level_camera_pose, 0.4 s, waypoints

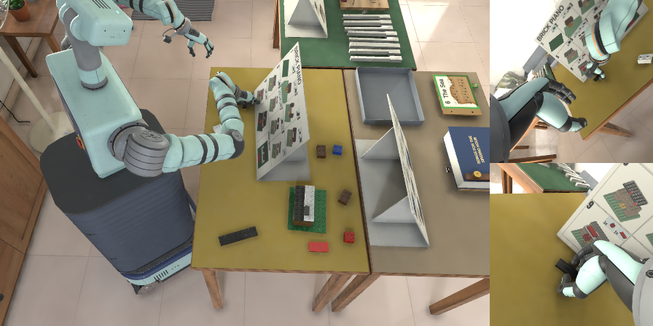R -2 1236 1021, -8 98 19, 99 6 11, 13, tips 14 21 91, 14 57 91, 5 37 63. L -166 1055 1114, 0 100 0, -100 0 5, 39, tips 12 -13 104, 18 -65 105, 3 -65 105. Base. Camera 2014, 0 86 52, 100 0 0
R499809505492598519599506511013t500500500i500500500m500500500 L458764529500600500400500505039t500500500i500500500m500500500 B500500500

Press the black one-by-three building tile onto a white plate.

R499809505492598518599506511006t500505500i500495501 L459764529500600500400500505039i500499500m500499500
